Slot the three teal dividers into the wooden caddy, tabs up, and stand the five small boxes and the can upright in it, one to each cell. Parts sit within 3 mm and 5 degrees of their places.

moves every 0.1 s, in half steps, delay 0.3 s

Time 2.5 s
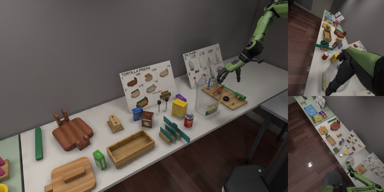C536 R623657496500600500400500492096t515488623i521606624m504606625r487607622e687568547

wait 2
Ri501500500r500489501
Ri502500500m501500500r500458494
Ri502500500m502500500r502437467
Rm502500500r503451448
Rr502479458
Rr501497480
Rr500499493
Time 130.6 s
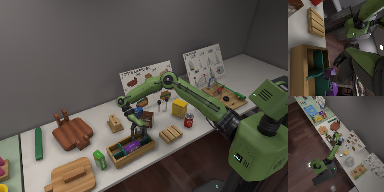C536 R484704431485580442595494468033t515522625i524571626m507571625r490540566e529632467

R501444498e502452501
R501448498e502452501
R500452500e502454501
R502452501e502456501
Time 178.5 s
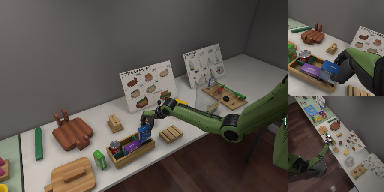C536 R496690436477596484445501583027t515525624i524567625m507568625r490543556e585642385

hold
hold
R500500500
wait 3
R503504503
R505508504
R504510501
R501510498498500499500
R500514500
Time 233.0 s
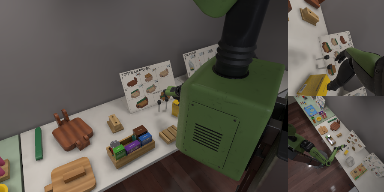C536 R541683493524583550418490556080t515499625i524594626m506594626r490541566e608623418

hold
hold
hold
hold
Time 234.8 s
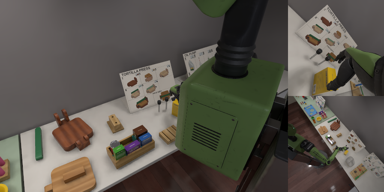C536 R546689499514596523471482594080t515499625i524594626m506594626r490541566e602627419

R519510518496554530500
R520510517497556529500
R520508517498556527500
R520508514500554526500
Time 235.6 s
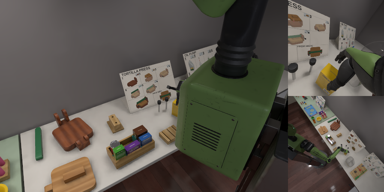C536 R553694505487598518551491585080t515499625i524594626m506594626r490541566e594630421

R504500501502510504500
hold
R500498500
hold
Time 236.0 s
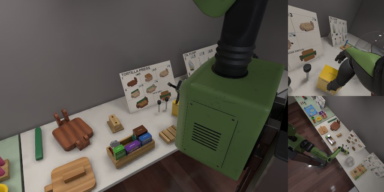C536 R555695506483596522564494576080t515499625i524594626m506594626r490541566e592630421

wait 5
R500512500497500500500
R500526500496500502500
R500538500495500503500
R501540498
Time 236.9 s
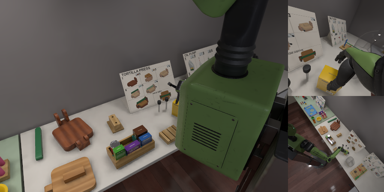C536 R555695507483596522564494576080t515499625i524594626m506594626r490541566e592630421

R501534498497500503500
R500526500497500503500
R500516500
hold
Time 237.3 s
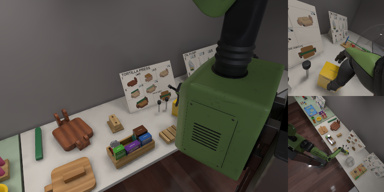C536 R555703506482597518564498577080t515499625i524594626m506594626r490541566e588633421

hold
hold
R501498498t500504500i500496500m500496500
hold
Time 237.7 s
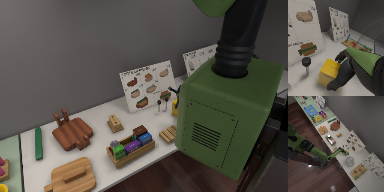C536 R555705506480596517564499577080t515499625i524594626m506594626r490541566e587633421

Rt500504500i500496500m500495500
Rt500504500i500496500m500495500
Rt500504500i500496500m500495500
Rt500504500i500496500m500495500
Rt500504500i500496500m500495500
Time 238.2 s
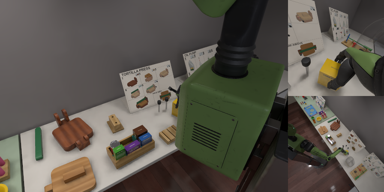C536 R555705506480596518564499577070t515504625i523589626m506588626r490541566e587633421

Rt500504500i500496500m500495500
Rt500504500i500495500m500495500
Rt500504500i500495500m500494500
Rt500504500i500495500m500500499
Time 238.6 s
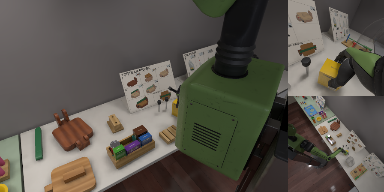C536 R555705506480596518564499577059t515509625i523584626m506582626r490541566e587633421

Rt500499500i500495500
Rt500506500i500497500m500495499
Rt501521497i499491499m500488498r500500498
Rt502535492i499484497m500483496r500500497
Rt503537490i499482496m499481495
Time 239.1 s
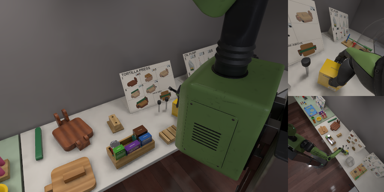C536 R555705506480596518564499577054t515511625i524579626m506581625r490541566e587633421

Rt503538490i498480496m499479494r500500497
Ri498480496r500500497
hold
Rt503538489r500501497
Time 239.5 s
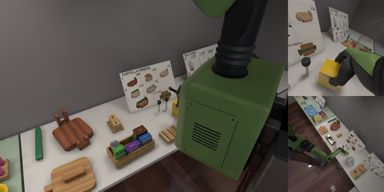C536 R555705506480597517564499577049t515514624i524578625m506579625r490541563e587633421

hold
R500494500
R500484500501500498500r500501497
R496468499503498497500
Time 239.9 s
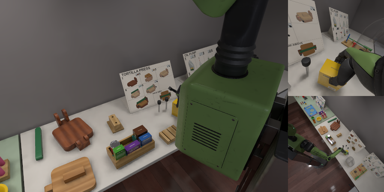C536 R555705506480596517564499577049t515514625i523578625m506578625r490541559e587633421

R490452497502496491500
R472444493496492483500
R450444492486482476500
R422452485481472476500
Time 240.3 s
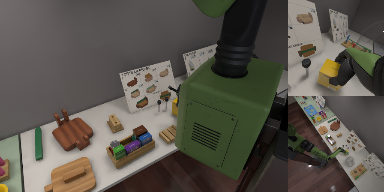C536 R554701506482597518564497577049t515514625i523578625m506578625r490542556e590632421

R400460470478468482500
R389466458479466491500
R387470451483468499500
R387472448486470504500
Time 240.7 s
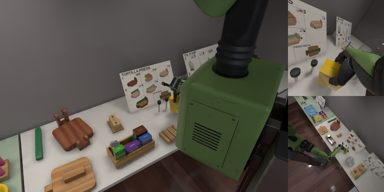C536 R543691503495600507551496586049t516514625i523578625m506578625r490542556e581633423

R388474447491470508500
R391472444492470509500
R393470438492470509500
R398466429494470511500
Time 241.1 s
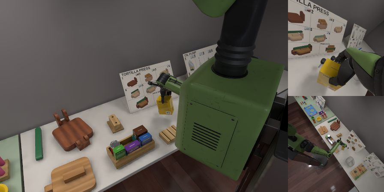C536 R520685493496600495530506595049t516514625i523578625m506578625r490542556e569637421

R403464423494470511500
R412462415494470511500
R418460411495468512500
R427458406495470512500
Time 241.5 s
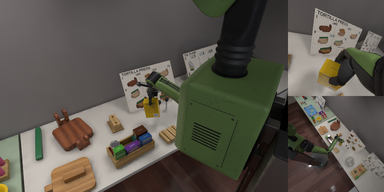C536 R499678480491599489508512599049t516514625i523578625m506578625r490542556e559641415

R438458402495470512500
R450460407497472510500
R462464417495478509500
R474470434496484507500
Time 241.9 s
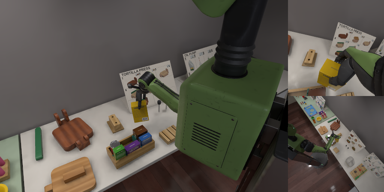C536 R483670462486598483485515598049t516514625i523578625m506578625r490542556e551645405

R483478455498488506500
R490486471497492503500
hold
hold
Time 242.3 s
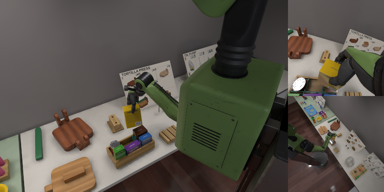C536 R476663446483596479470515594049t516514625i523578625m506578625r490542556e547647397

hold
hold
Rt502538489r500501500
hold
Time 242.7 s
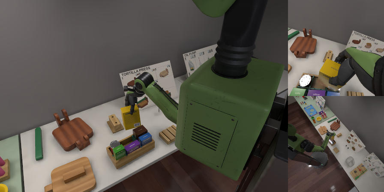C536 R475662444483596478468516593049t516514625i523578625m506578625r490542556e547648396

hold
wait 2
R495504493503494503500
R490512484506488505500
R481524469509480508500
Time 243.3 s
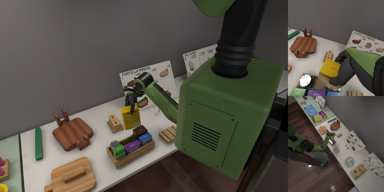C536 R475662444483596478468516593049t515514625i523578625m506578625r490543556e547648396

R476534460512472510500
R476552457514472511500
R482564462512478510500
R491564477508488506500
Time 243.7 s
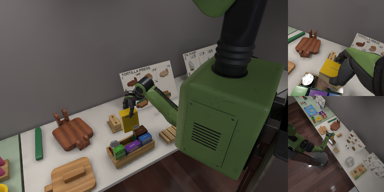C536 R472667439481596481454508589049t515514625i523578625m506578625r490543556e549650389

R496554492
R498540499
R498528499500500500500
R501514498
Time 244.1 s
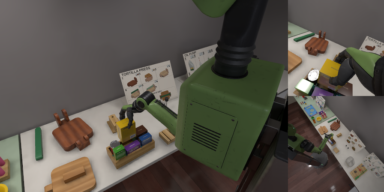C536 R469680434478596485445501584049t515514625i523578625m506578625r490543556e553651380

R501502498
hold
hold
hold
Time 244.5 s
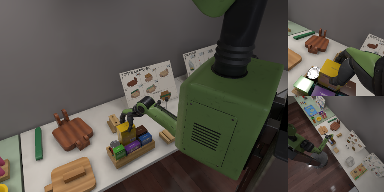C536 R469684434478596485445501583049t515514625i523578625m506578625r490543556e553652380

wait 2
R500498500
R500500500499502502500
R500504500
R500508500500500500500
R500512500
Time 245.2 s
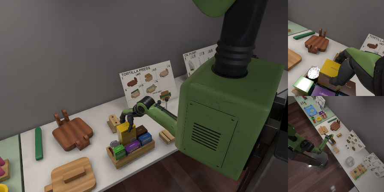C536 R469684434478596485445501584049t515514625i523578625m506578625r490543556e553652380

R501516498
R501518498
R500516500
R500516500
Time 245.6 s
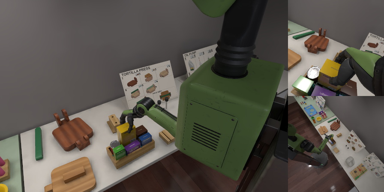C536 R469687434478596485445501584049t515514625i523578625m506578625r490543556e554652379

R500514500
R501508498
hold
hold
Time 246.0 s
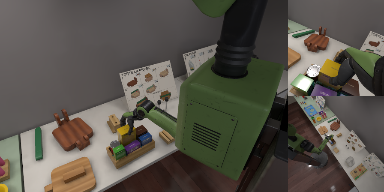C536 R469691434478596485445501584049t515514625i523578625m506578625r490543556e554652379

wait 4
R500508500
R498520499
R500530497
R501530498
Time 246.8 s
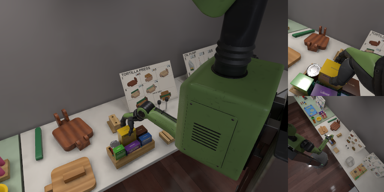C536 R469691434478596485445501584049t515514625i523578625m506578625r490543556e554652379

R501528498
R500524500
R500518500
R500510500
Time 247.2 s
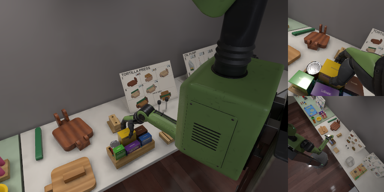C536 R469698434478596485445501584049t515514625i523578625m506578625r490543556e554652379

hold
hold
hold
R500500500
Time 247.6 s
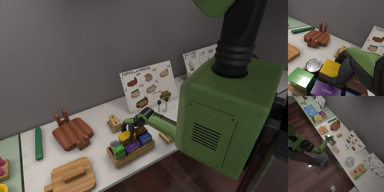C536 R469701434478596485445501584049t515514625i523578625m506578625r490543556e554652379

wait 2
R500502500t502520497i499490499m500489498
Rt500499500i500499500m500499500
Rt500499500i500502500m500501500
Rt500498500i500503500m500503500
Rt500498500i500504500m500504500
Rt500493499i500507500m500508500r500499502
Ri500507500m500508500r500498506
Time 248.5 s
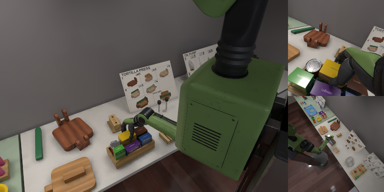C536 R469701434478596485445501584054t515511625i523580625m506580625r490543556e554652379

Rt500496500i500504500m500504500r500497507
Rr500498506
Rt500501501r500499504
Rt500501500
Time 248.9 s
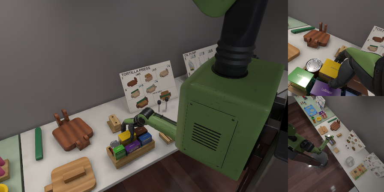C536 R469702434478596485445501584068t515505624i523587626m506588625r490541560e554652379

Rt500501500r500500502
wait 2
R498490499t500491500i500509500m500509500
R498480499t500484499i500514500m500517500
R500468500
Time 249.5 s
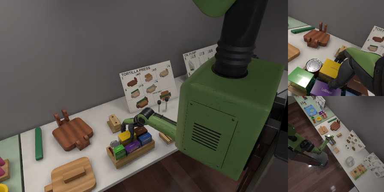C536 R469701434478596485445501584067t515505625i523587626m506588625r490540566e554652379

R504458501
R515446507504500498500i500503500
R527440514507498495500
R534442518508498494500
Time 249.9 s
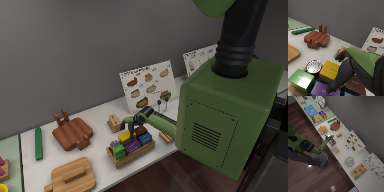C536 R469697434478596485445501584096t515490624i524601626m506604626r490540566e554652379

R536452516508498494500
R530466511508498494500
R522478508507498495500
R510488503i500502499
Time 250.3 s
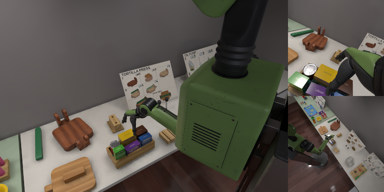C536 R475685437481597489445498583096t515489623i524602626m506605625r490540566e559652382

hold
hold
hold
R500500500
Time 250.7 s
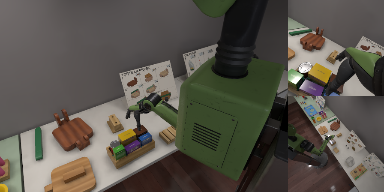C536 R479681438483598492444497583096t515489623i523601626m506605625r490540566e561652383

hold
hold
hold
hold
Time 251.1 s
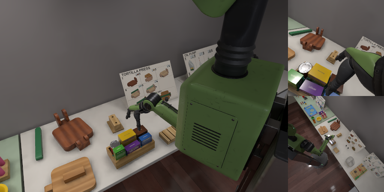C536 R479681438483598492444497583096t515489623i523600626m506605625r490540566e561652383

hold
hold
hold
hold
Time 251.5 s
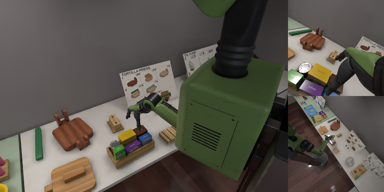C536 R479681438483598492444497583096t515489623i523600626m506605625r490540566e561652383

done
